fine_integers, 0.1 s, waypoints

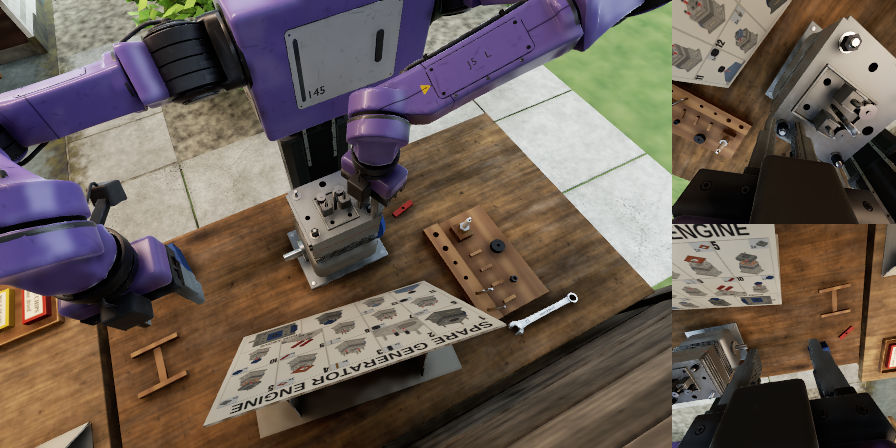R 390 -383 1126, 0 0 -100, -1 -100 0, 60. L 324 -49 1021, 0 0 -100, -92 -39 0, 22. Base. Camera 582 -217 1539, -43 16 -89, 42 90 -4
39008,-38308,112573,31397,-171,-10,6041,32381,-4882,102078,-26211,17280,-64,2181,0,0,0

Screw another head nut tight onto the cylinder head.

38981,-38286,112553,31390,11,38,6041,32372,-4941,102024,-29242,11545,-98,2181,-37,0,1
